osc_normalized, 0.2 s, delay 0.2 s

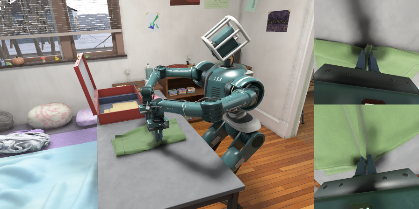R 496 -105 45, 0 -1 -100, 100 1 0, 7. L 493 110 45, 0 0 -100, 100 -1 0, 10. Base. Camera 733 1015 666, -24 -88 -40, -96 28 -5

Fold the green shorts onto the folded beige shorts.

[-0.003, -0.003, 0.117, 0.000, 0.000, 0.000, 0.92, 0.005, 0.002, 0.113, 0.000, 0.000, 0.000, 0.89, 0.000, 0.000, 0.000]
